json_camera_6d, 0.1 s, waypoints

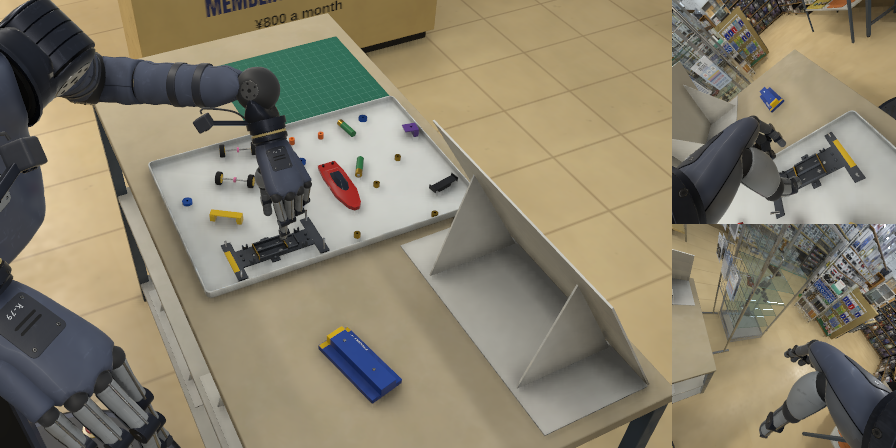R -190 149 623, 0 71 70, 91 30 -30, 96, tips 15 -12 123, 21 106 124, 4 106 125, -13 107 122, -28 104 102. L -102 -5 1337, -4 74 67, -45 -61 65, 33, tips 15 -13 124, 15 -79 125, 6 -44 75, -10 -40 66, -21 -39 60. Base. Camera 1010, 0 -71 -70
{"right": {"position": [-0.190, 0.149, 0.623], "rotation": [0.425, -0.633, 0.647, 0.905, 0.299, -0.303], "gripper": 0.096, "thumb": [0.015, -0.012, 0.123], "index": [0.021, 0.106, 0.124], "middle": [0.004, 0.106, 0.125], "ring": [-0.013, 0.107, 0.122], "little": [-0.028, 0.104, 0.102]}, "left": {"position": [-0.102, -0.005, 1.337], "rotation": [-0.892, 0.271, -0.362, -0.450, -0.610, 0.652], "gripper": 0.033, "thumb": [0.015, -0.013, 0.124], "index": [0.015, -0.079, 0.125], "middle": [0.006, -0.044, 0.075], "ring": [-0.010, -0.040, 0.066], "little": [-0.021, -0.039, 0.060]}, "base": [0.000, 0.000, 0.000]}

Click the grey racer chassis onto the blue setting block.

{"right": {"position": [-0.190, 0.149, 0.623], "rotation": [0.425, -0.632, 0.648, 0.905, 0.299, -0.302], "gripper": 0.096, "thumb": [0.015, -0.012, 0.123], "index": [0.021, 0.106, 0.124], "middle": [0.004, 0.106, 0.125], "ring": [-0.013, 0.107, 0.122], "little": [-0.028, 0.104, 0.102]}, "left": {"position": [-0.101, 0.000, 1.357], "rotation": [-0.903, 0.289, -0.318, -0.429, -0.631, 0.646], "gripper": 0.033, "thumb": [0.015, -0.013, 0.124], "index": [0.015, -0.079, 0.125], "middle": [0.006, -0.044, 0.074], "ring": [-0.010, -0.041, 0.066], "little": [-0.021, -0.039, 0.060]}, "base": [0.000, 0.000, -0.001]}
